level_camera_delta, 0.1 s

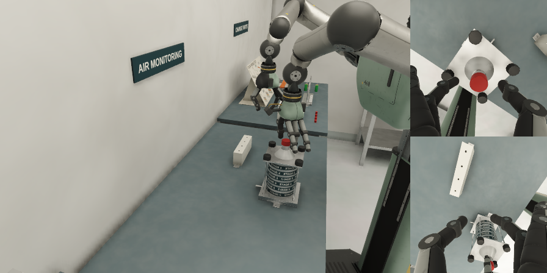R 247 405 1129, 0 100 -1, 100 0 7, 39, tips 0 -29 145, 23 97 134, 0 28 147, -23 101 131. L 284 447 906, 0 100 -2, -23 2 97, 68, tips 0 43 145, 23 -100 131, 0 -42 147, -23 -100 131. Base. Camera 681, 0 43 90, 100 1 0

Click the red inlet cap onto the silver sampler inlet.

R500500500500500500501t500500500i500504497m500500500r500501499 L500500500500500500502t500501500i500498498m500499500r500499499 B500500500
